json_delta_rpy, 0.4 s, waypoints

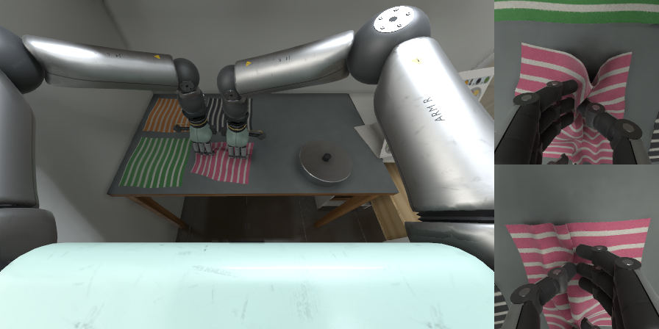R 515 32 837, 0 0 -100, -100 10 0, 0, tips 0 -9 144, 23 8 147, 0 7 145, -23 8 146. L 532 162 836, -2 0 -100, 100 -10 -2, 0, tips 0 9 144, 23 -8 147, 0 -9 146, -23 -8 147. Base. Head 0 58. Camera 125 1 1376, 53 0 -85, 0 -100 0

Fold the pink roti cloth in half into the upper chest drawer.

{"right": {"position": {"x": 0.0, "y": 0.0, "z": -4.0}, "grip": 0.24, "thumb": {"thumb_x": 0.0, "thumb_y": -17.8, "thumb_z": 0.8}, "index": {"index_x": 0.0, "index_y": 16.3, "index_z": -0.1}, "middle": {"middle_x": 0.0, "middle_y": 17.8, "middle_z": 1.5}, "ring": {"ring_x": 0.0, "ring_y": 16.3, "ring_z": -0.1}}, "left": {"position": {"x": 0.0, "y": 0.3, "z": -0.5}, "thumb": {"thumb_x": 0.0, "thumb_y": -2.8, "thumb_z": -0.9}, "index": {"index_x": 0.0, "index_y": 0.2, "index_z": 0.0}, "middle": {"middle_x": 0.0, "middle_y": 6.6, "middle_z": -2.8}, "ring": {"ring_x": 0.0, "ring_y": 0.2, "ring_z": 0.0}}, "base": {"forward": -0.1, "left": -0.4, "turn_left": 0.0}, "head": {"pan": 0.1, "tilt": 0.0}}
